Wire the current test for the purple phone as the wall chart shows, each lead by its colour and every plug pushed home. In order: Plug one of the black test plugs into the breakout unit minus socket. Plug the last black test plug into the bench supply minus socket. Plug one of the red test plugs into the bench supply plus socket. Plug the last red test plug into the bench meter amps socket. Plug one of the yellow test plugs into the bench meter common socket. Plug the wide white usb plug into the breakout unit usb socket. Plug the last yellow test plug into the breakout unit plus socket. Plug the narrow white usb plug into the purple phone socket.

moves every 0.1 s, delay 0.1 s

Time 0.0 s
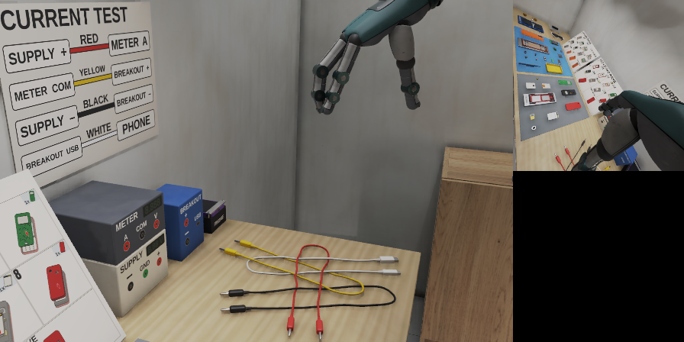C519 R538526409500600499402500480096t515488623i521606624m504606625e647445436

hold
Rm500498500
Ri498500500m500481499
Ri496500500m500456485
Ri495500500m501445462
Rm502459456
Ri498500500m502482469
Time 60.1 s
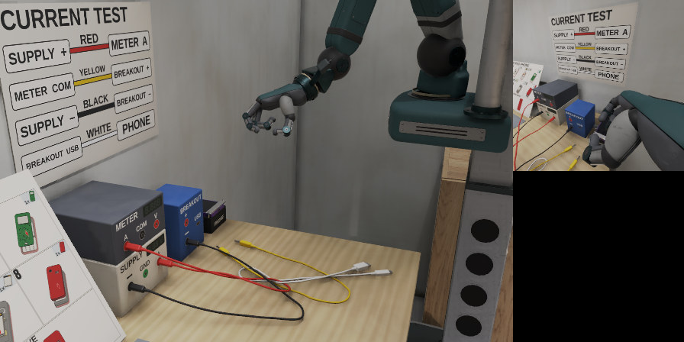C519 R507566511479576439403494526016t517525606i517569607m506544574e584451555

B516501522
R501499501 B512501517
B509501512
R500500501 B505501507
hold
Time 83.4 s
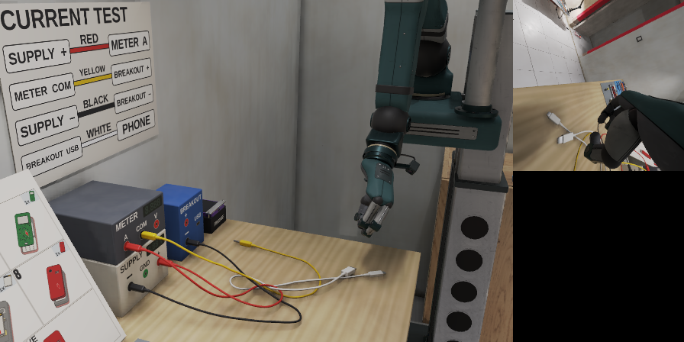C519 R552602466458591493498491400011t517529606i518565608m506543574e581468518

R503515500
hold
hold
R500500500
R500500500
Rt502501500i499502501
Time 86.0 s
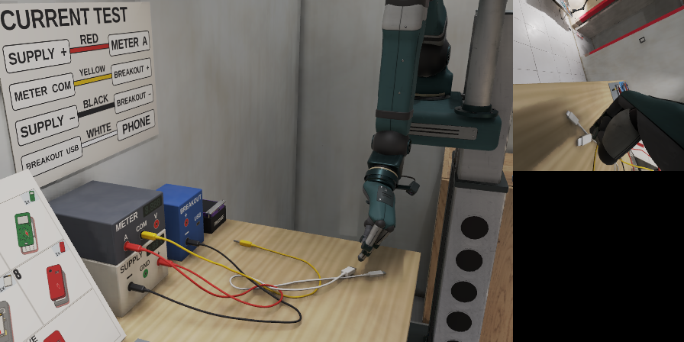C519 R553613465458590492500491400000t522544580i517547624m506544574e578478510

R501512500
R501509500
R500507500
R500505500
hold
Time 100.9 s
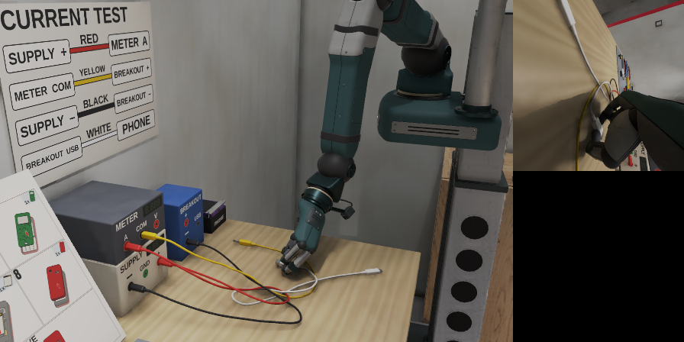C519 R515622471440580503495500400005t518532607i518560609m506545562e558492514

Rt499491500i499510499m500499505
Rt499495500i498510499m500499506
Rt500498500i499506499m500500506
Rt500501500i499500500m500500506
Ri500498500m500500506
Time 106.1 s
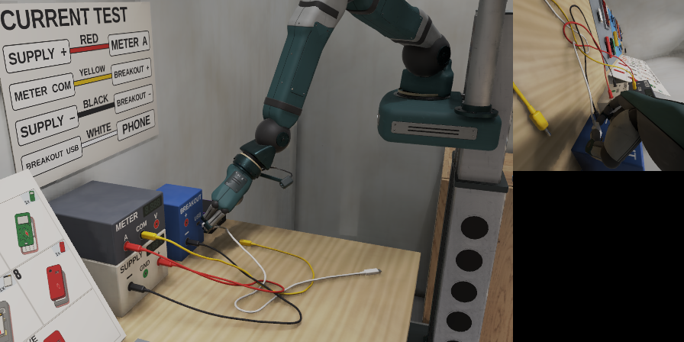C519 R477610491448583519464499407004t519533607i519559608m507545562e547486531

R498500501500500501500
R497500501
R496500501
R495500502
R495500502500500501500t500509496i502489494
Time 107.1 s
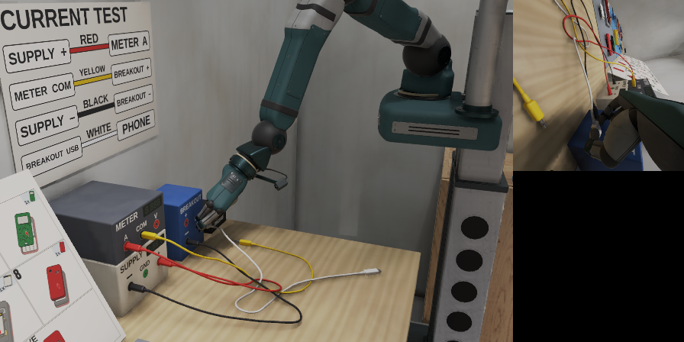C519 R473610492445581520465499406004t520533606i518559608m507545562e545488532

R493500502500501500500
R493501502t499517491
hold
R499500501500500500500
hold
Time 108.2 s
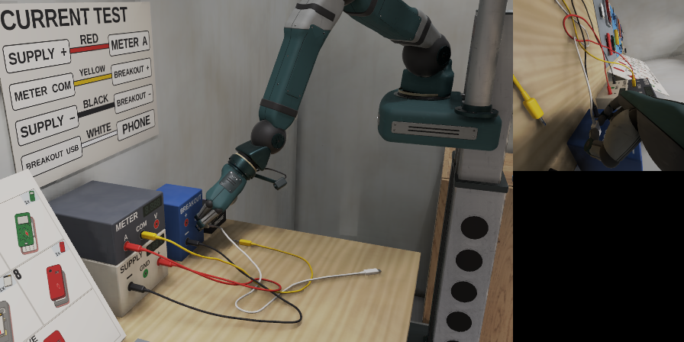C519 R473609492445581520465499406004t521533606i518559608m507545562e545488532

R500501500t500499500i500501500
R501501500500500499500t501496501i500503500
R502499499t500494502i499507500m500500501
R506492498t498493500i499507500m500499505
R511486499499499500500t497498499i499504499m500499506
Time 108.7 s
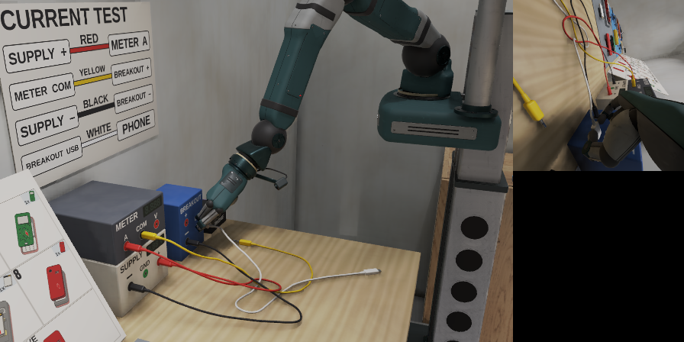C519 R474609492446582520465499407011t521528608i518564608m507545563e545487532

R522489502500499499500t497501499i500501500m500500506
R531496504500498498500t498501500i500499500m500500508
R534503506500498499500t499503499i501496499m500500505
R533508508500498499500t499501500i500499500m500500504
R528513507500498499500t500501500
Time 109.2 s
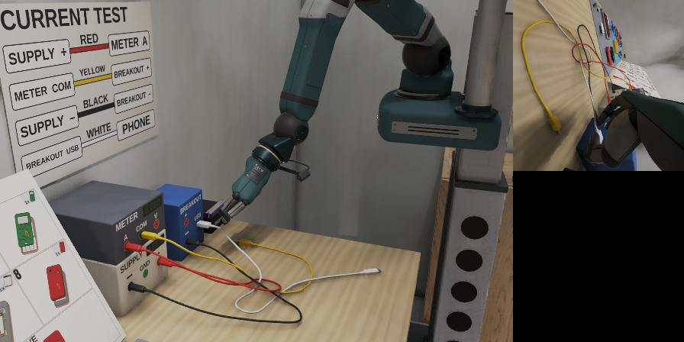C519 R489607493446583517468499405011t517528606i518564607m507544573e551480532

R519515504500499499500i499500500
R510517502t500501500i500501500
R504516501i500499500
R501509500i500500501
Ri500499500
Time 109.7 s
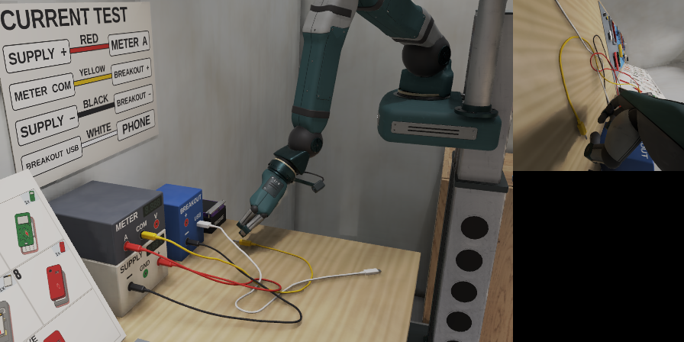C519 R496615495447583516469499405010t517529606i517565608m507544574e550484529

Ri500500499
Ri500500499
R500501500
R500507500501499500500
R501513501
R501514501501499500500
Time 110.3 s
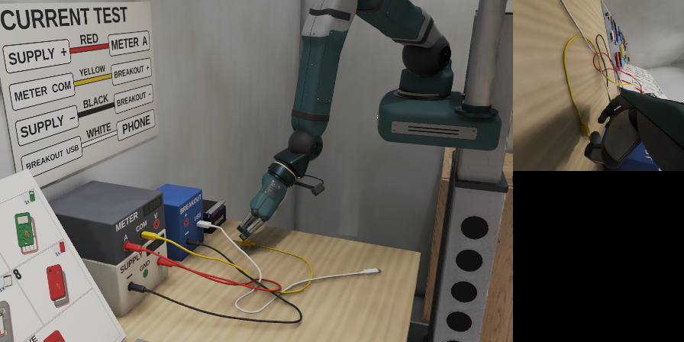C519 R496617495447583517470500405010t517529606i518565607m507544574e549485529

R501512500
R501510500
R500507500
hold
hold
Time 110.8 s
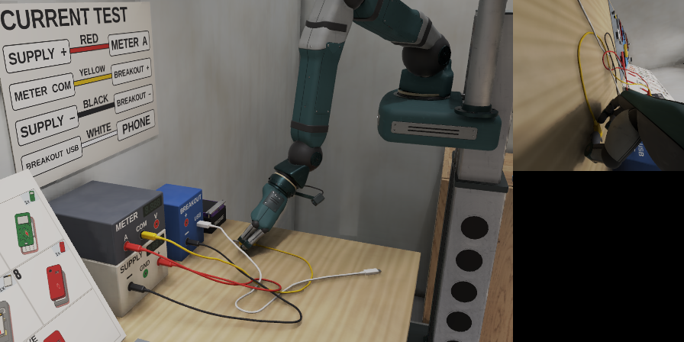C519 R496622495447583517470501405010t517529606i518565607m507544574e547491527

Rt500505500i500496500
hold
Ri500496501
Ri500495500
hold
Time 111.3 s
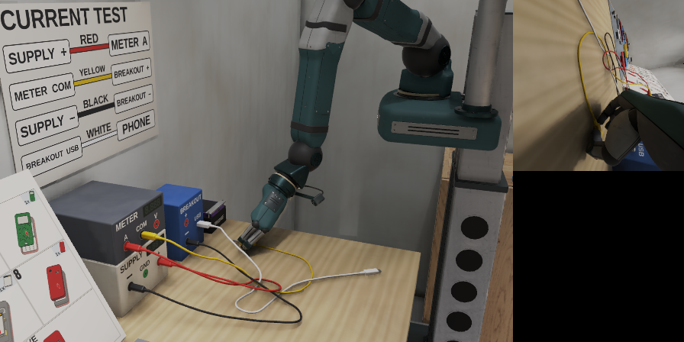C519 R496622495447583517470500405004t517534606i518561608m507544574e547491527

Rt501501500i501495500
Rt500498500i500499500
Rt500501499i500498499m500500499
Rt501504497i501496497m500500497
Rt501506497i501495497
Rt500502498i500498498m500500497
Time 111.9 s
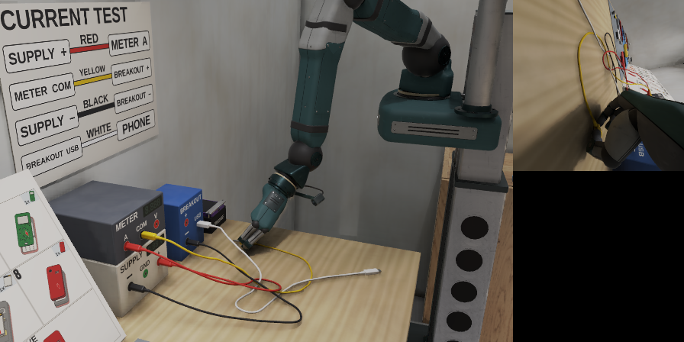C519 R496622495447583517470500405001t518534606i518557608m507544573e547491527

Rt500502500i500498500m500500497
Rm500500497
Rm500500497
Rt500503499i501497499m500500497
hold
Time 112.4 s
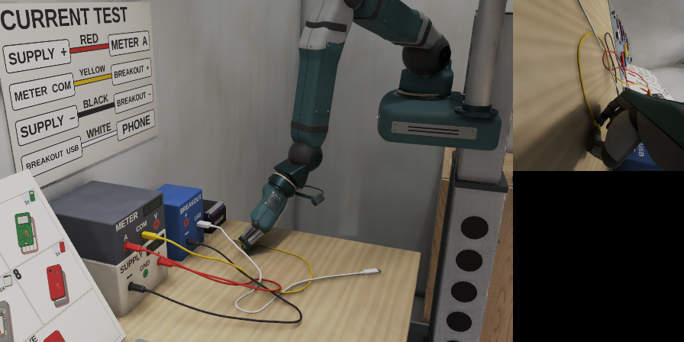C519 R496622495447583517470500405001t518534606i518557608m507544568e547491527

hold
hold
hold
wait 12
Rt501505498i501494497
R500499500t501508497i501492496m500500499
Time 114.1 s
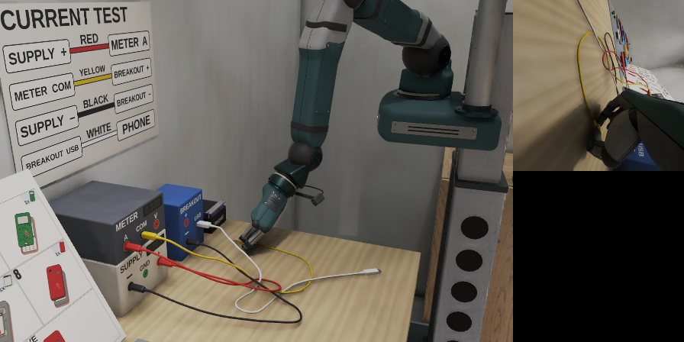C519 R496622495447583517470500405001t518535606i519557608m507544566e547491527

R500490500i501492495m500501498
R499479498499500500500i501492495m500501498
R495470491497501501500t501508496m500501498
R490465484495502502500
R485466476493502502500
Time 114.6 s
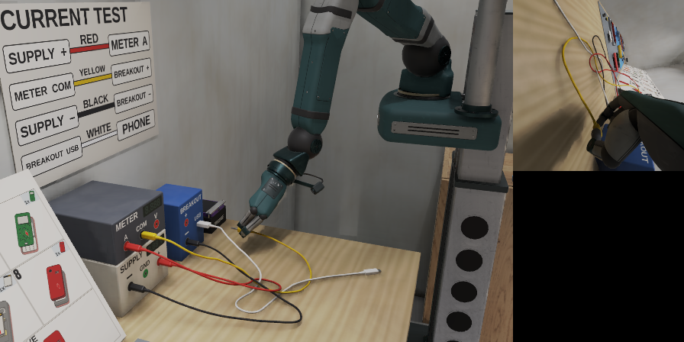C519 R495612492446583515469497405001t518535606i518557608m507545564e550484529

R482471471492502502500
R479485470492502502500
R478499473493502502500
R477505484495502501500t501509496i502491495m500500499
R478504495498502501500t501511495i502489494
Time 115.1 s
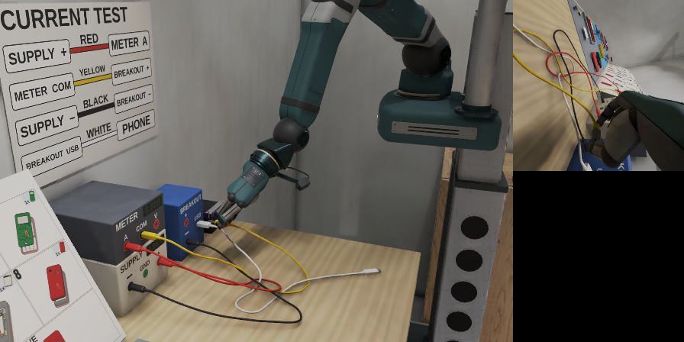C519 R483603477444582506466484407001t518535606i518557608m507545563e552483527

R483502502500502501500t502513493i503488492
R488501504500501501500t501509496i502491495
R494500502t501508496
R498500501500500501500
hold
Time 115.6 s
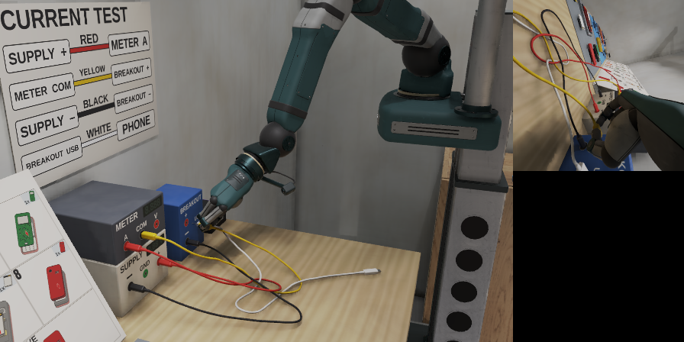C519 R476604478443582507464483408001t518535606i519556608m507545562e549487528

hold
hold
R498499500504499498500
R495499500508498496500
R495499501507498497500t501509496
R496499501t501508496
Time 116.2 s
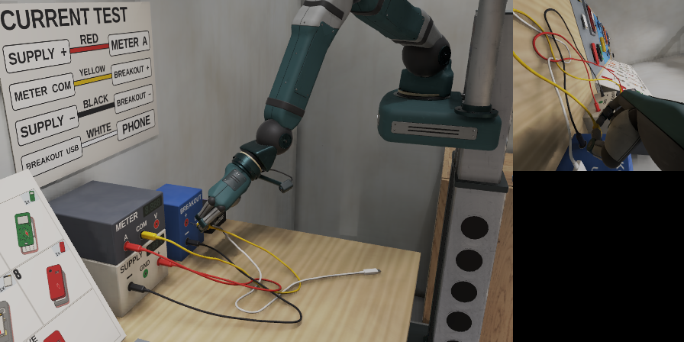C519 R475604478445583511465489407001t518535606i519556608m507545562e549487528

R496500501501500499500
R496500502501500499500
R496500502501500500500
R496500502501500499500
R496500502502500499500
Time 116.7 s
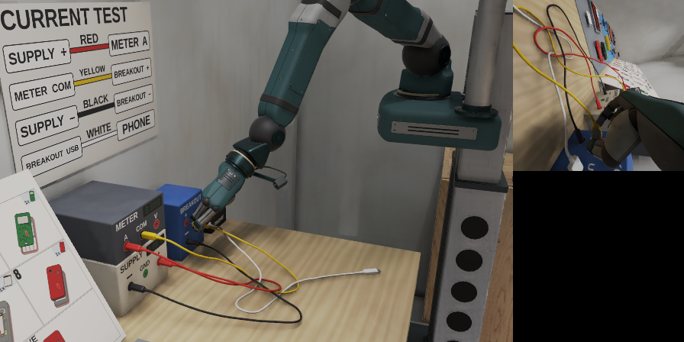C519 R473604479446583514466493406001t518535606i519556608m507545562e548487529

R495499502
R495500502501500500500t501509496i501491494
R494500502501500499500t501511495i502489493
R494500503501500499500t501513494i503488492
R494500503501500500500t501514493i503486491
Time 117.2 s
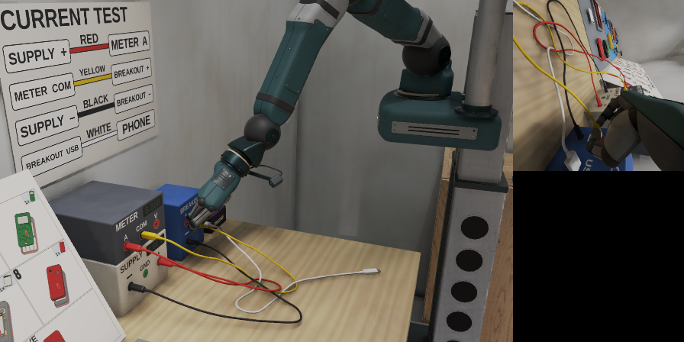C519 R471604480447583516466496406001t518535606i519556608m507545562e547488529

R494500503501500500500t501516491i503485490
R493500503501500499500t501518490i504483489
R493500503
R493500503501500499500
R493500503
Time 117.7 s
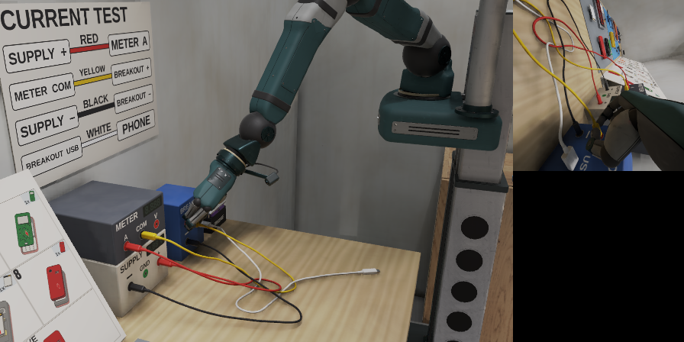C519 R469604481448583518466499406001t519535606i519557608m507545562e547488529

hold
R499501501 B500500500
hold
hold
R498501501
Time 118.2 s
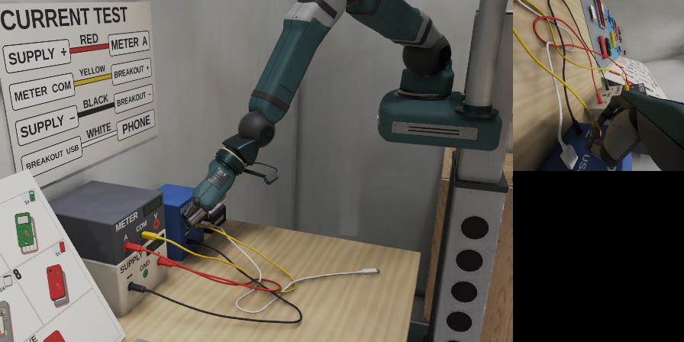C519 R469604481448583518466500406001t520535606i518557608m507545562e547488530

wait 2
R499501501499501500500t500513493i503487492
R501501500t500505498i501495498
R501501500499500500500t500499500i500501500
R503499499t500496501i499503500
R506491498499500499500t500494501i499505500
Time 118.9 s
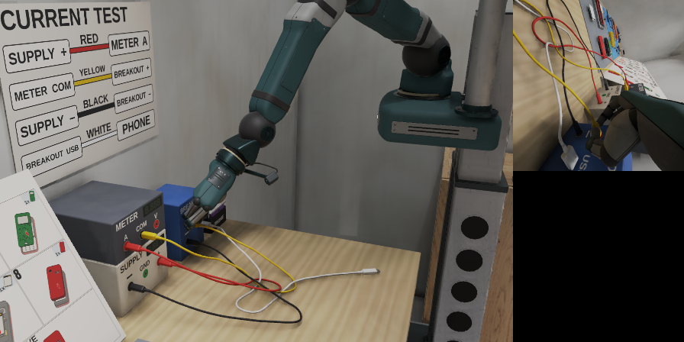C519 R469604481448584518466499406001t520535606i518557608m507545562e547488529

R510483497498502497500t500498500i500503500m500499503
R518477495496507490500t499497499i500505499m500499505
R525477492494512482500t498499499m500500506
R527479491493517479500m500500506
R528481491493519477500m499500506
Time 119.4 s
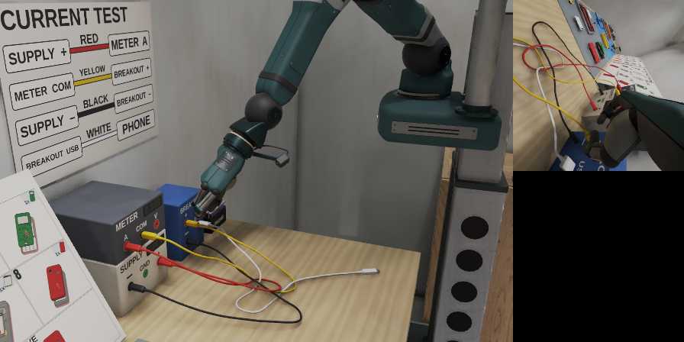C519 R477595478463591517457499410009t519530606i518564608m507544567e553479531

R529484491495521477500m499499505
R530486490496522478500t499499500
R530489490497522479500
R531492490499523479500
R533497490500524480500
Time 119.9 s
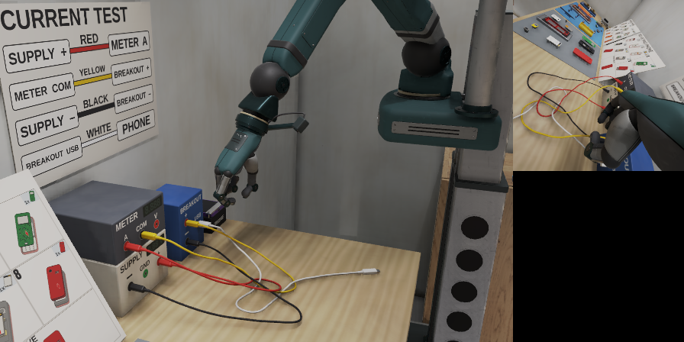C519 R495588473509599512427514433010t517529606i518565607m506544574e559472531

R534500490501525481500i499501500
R535503489503525482500
R536506489505525483500t500499500
R538508489507526484500
R538508489509526486500
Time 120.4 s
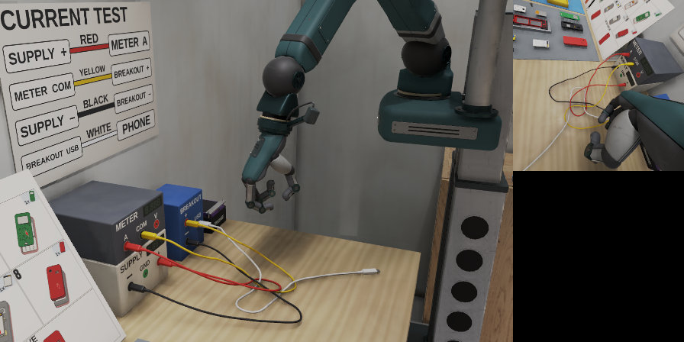C519 R516588467546589502415545473011t517529606i517566608m506544574e563473526

R539507489510526488500
R540507489512526489500t500499500i500501500
R541507489514526491500
R541508489516526493500
R542507489517525496500
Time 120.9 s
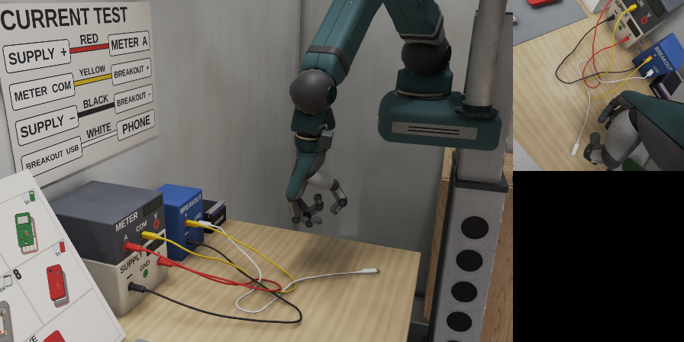C519 R538591460563577490427563526012t517528606i517567608m506544574e569477517

R542507488519524499500
R542506488520523501500
R542507488521522504500t500499500i500501500
R543506488521521507500
R542506488521519509500
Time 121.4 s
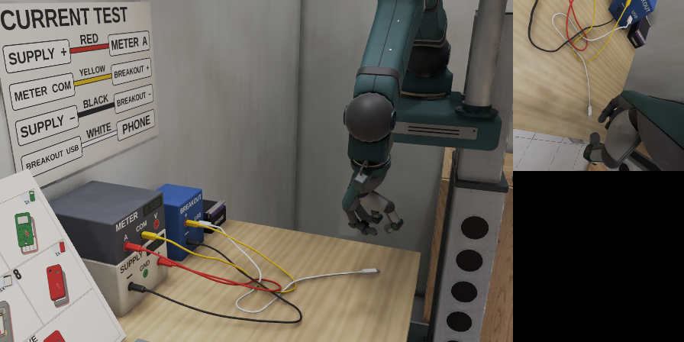C519 R562595453558581490451544575013t517527606i517567608m506544574e578487504

R538505489520516511500
R534505490517514512500
R528505491514511511500
R521504493511508509500
R510503497506504505500
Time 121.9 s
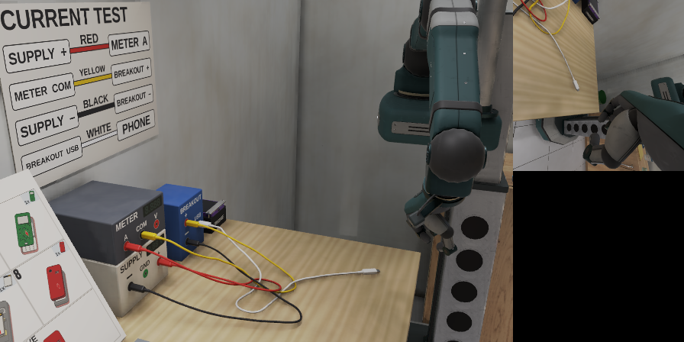C519 R582599447539592506472506596014t517527606i517568608m506544574e591503492

R502501500
hold
R498500500500500500500
R499500500
B501500499
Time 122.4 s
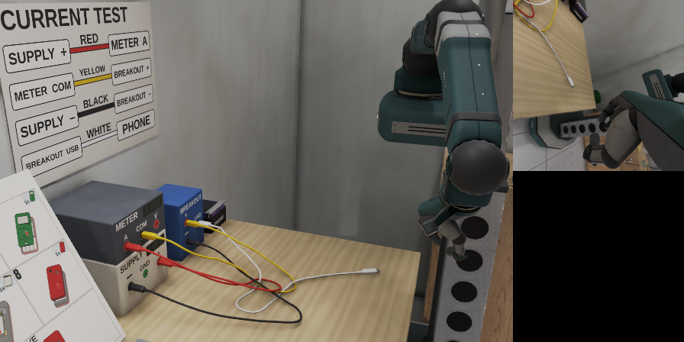C519 R585599446535593510475499597014t517527606i517568608m506544574e593507491

B508500490
B522500474
R496500501 B536499458
B547498444
B553497437
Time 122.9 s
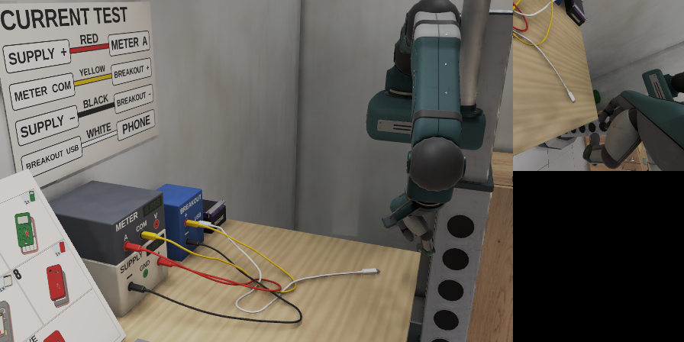C519 R569599452535593508482499598014t517527606i517568608m506544574e579507496

R498499502500500500500 B553497438
B548497445
R501500500 B539498456
B526499472
R504500498 B512500489
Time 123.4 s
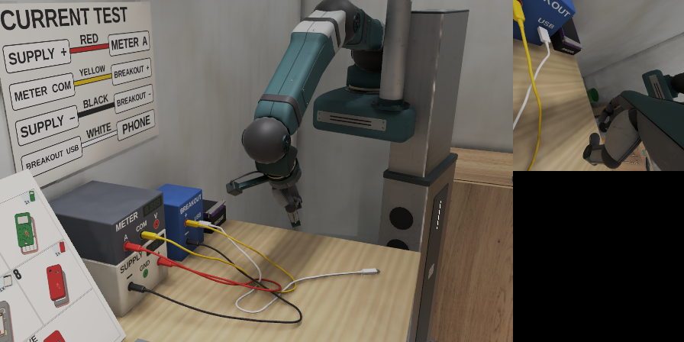C519 R520599479537593499505499600014t517527606i517568608m506544574e540507519

R505500497 B504500506
B505500521
B510500535
B514500547
R501500500 B517501558
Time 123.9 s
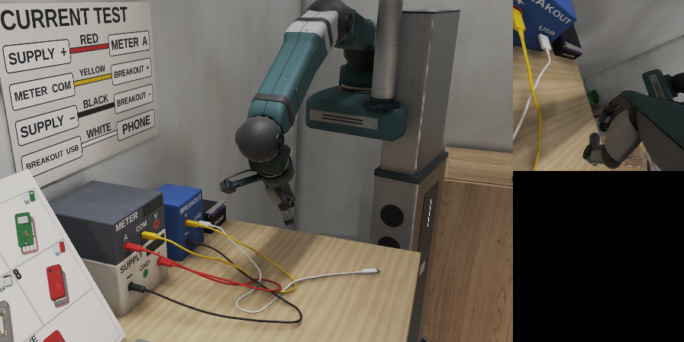C519 R520599479536593501501499600014t517527606i517568608m506544574e539507520

B520501566
B522501571
B522501573
R500499500 B522501573
B520501568
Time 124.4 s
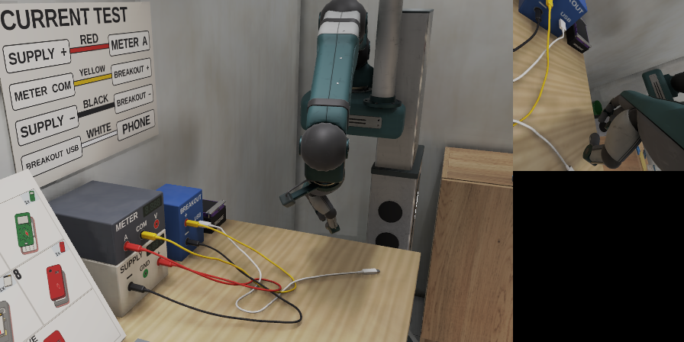C519 R539599470535593510476499597014t517527606i517568608m506544574e547507515

B518501562
B516501552
B513501540
R499500500 B508500526
R499500500 B503500511
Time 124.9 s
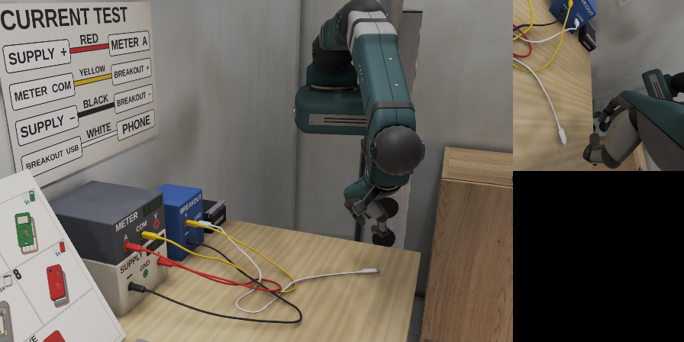C519 R558599467532593517455499589014t517527606i517568608m506544574e555507513

R499500501
hold
R499500500
hold
hold
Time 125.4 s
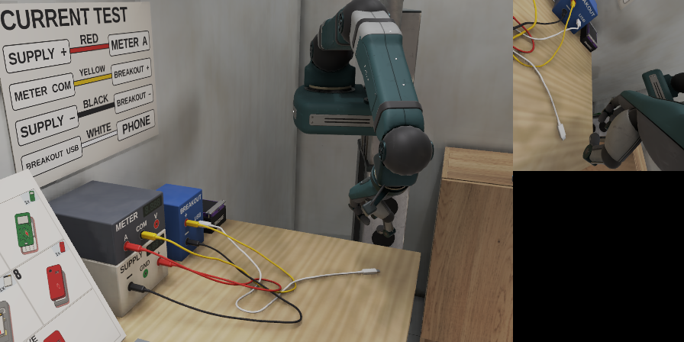C519 R559599467532593518454499589014t517527606i517568608m506544574e556507512

R499509500
R498519499499500500500
R497525498
R497527499499501500500
R499525500
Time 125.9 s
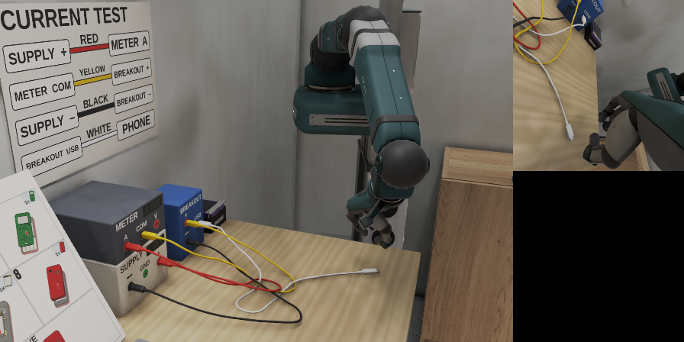C519 R558606467532593517454499589014t517527606i517568608m506544574e555512511

R500519500
R500510500
hold
hold
hold
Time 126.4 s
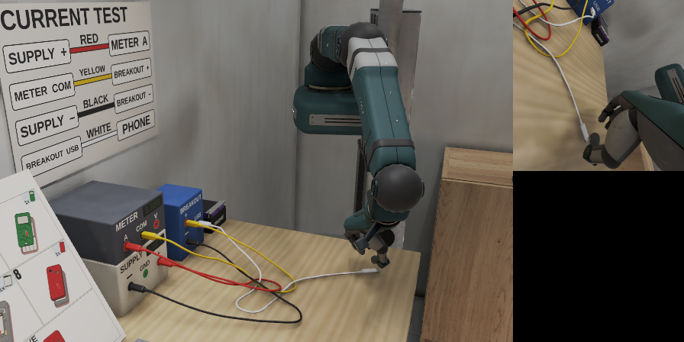C519 R558615466532593517454500589014t517527606i517568608m506544574e555519510

R501507501
R501515501
R500517501
R500515501
R500512501
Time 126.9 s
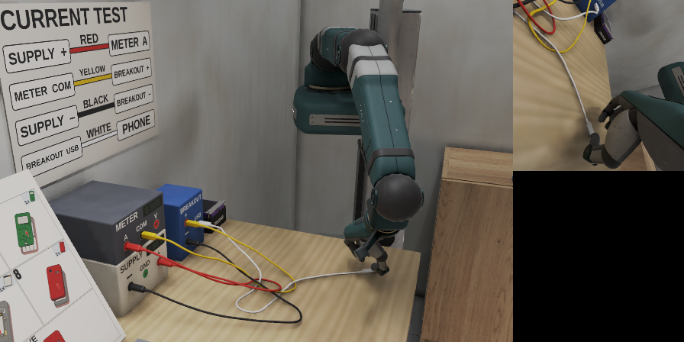C519 R558620467532593517454500589014t517527606i517568608m506544574e555523510

R500508501
R500504501
hold
hold
Rt500504500i500496501
hold
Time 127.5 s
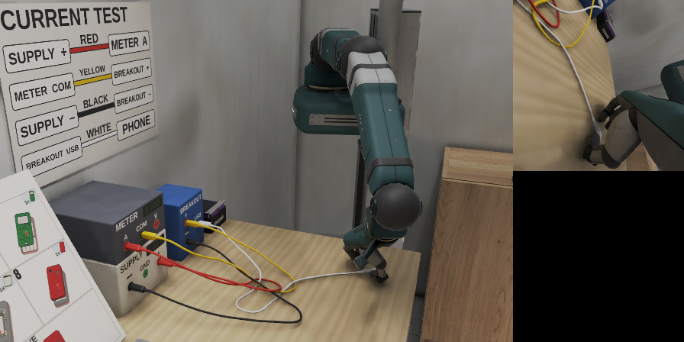C519 R558623467532593516455500589014t517527606i517567607m506544574e555525510

hold
Rt500503500i500496501
hold
Ri500496501
Rt500502500i500496501
hold
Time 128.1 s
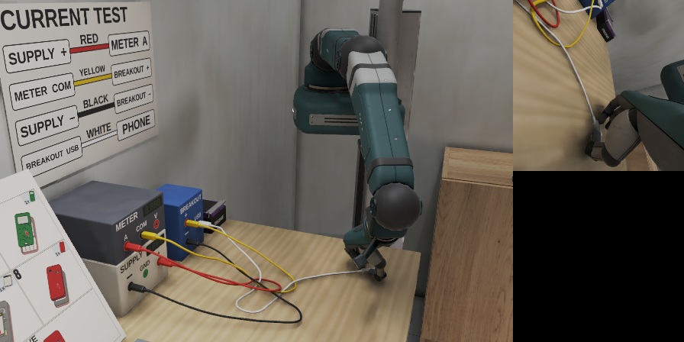C519 R558623467532593516455500589006t517532606i518563607m506543574e555525510

Rt500503500i500496501
Ri500496501
Rt501499500i500501500
Rt501503498i501496498m500500499
Rt502508495i502492496m500500497
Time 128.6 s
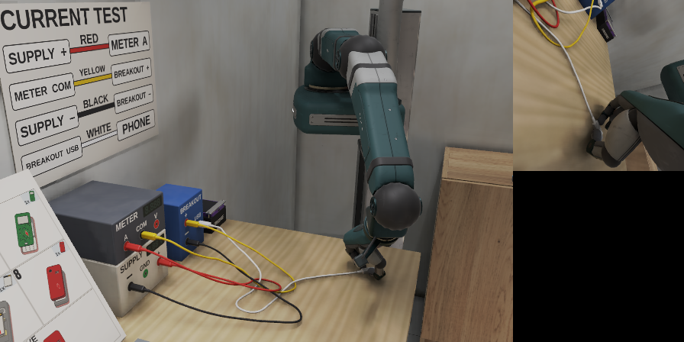C519 R558623467532593516455500589003t517534606i518560607m506543574e555525510

Rt501508496m500500498
R499500499t500502500i500498500m500500501
R499498499t500498501i499503501
R499497501t500495502i499505501
Rt500495502i499505500
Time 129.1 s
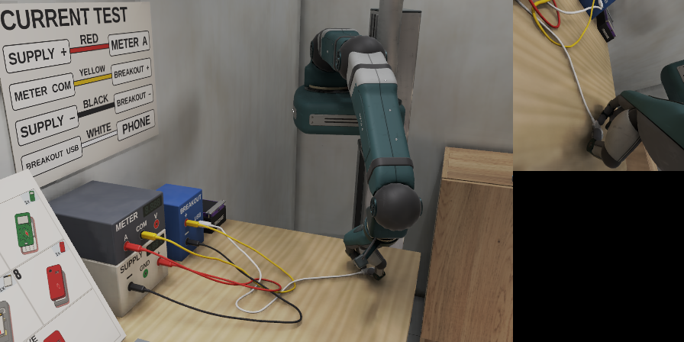C519 R558623467532593516454500589002t517535606i519560606m506543573e555525510

R499499502t500496500
R499501502i500502500m500500501
R500503501i500501501
R500504501t500499500
Rt500499500i499501501
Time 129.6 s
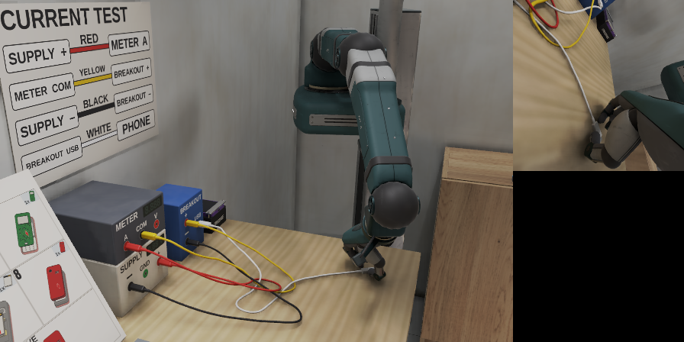C519 R557623468532593516455500589010t517529606i518565607m506543574e555524510

Rt500505500i500496501
Rt500505500
hold
Ri500496501
Ri500496501
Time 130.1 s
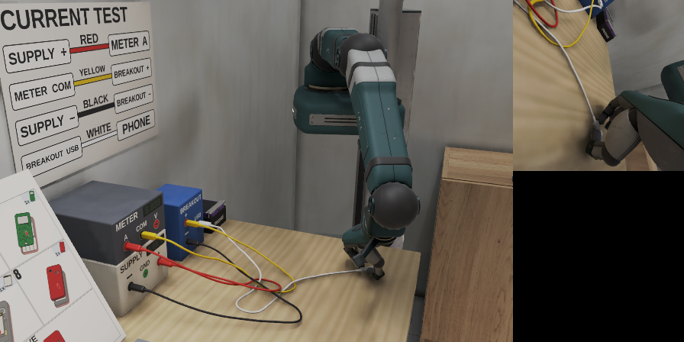C519 R557623468532593516455500589004t517533606i518562607m506543574e555524510

Rt500501500
Rt500500499i500499499
Rt501506497i501495497m500500498
Rt502511494i502490495m500500497
Rt502511494i502489495m500500497
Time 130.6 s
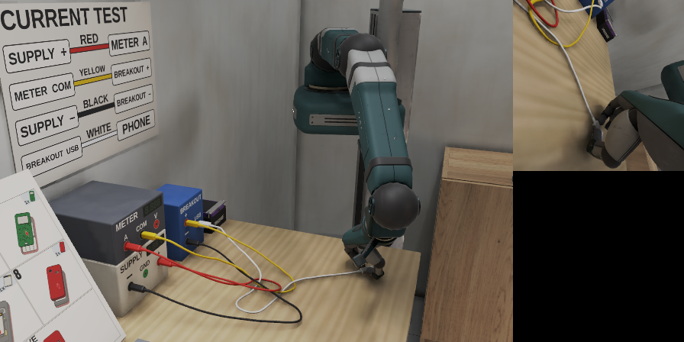C519 R558623468532593516455500589001t517535605i518559606m506543573e555524510

Rt502512494i502488495m500500497
Rm500500497
Rt502513494m500500497
Rt503514492i503487493m500500497
Rt503516491i503486492m500500497
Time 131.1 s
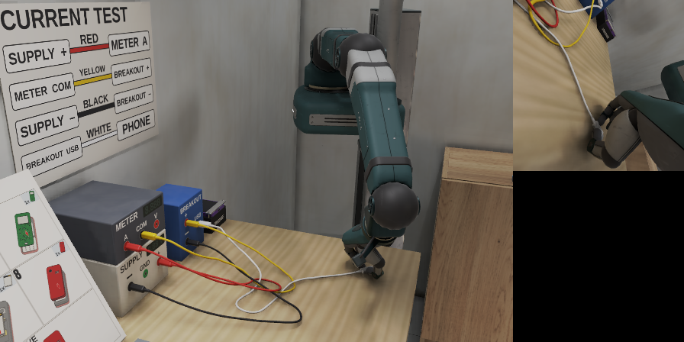C519 R557623468532593516455500589001t517535606i518559607m506543568e555524510

R500501500i503485492m500500497
R499492501500499499500m500500497
R497482502498498497500t503517490m500501498
R491477506494493492500t502513492i502488494m500501498
R484477510490488487500t502510494i501491496
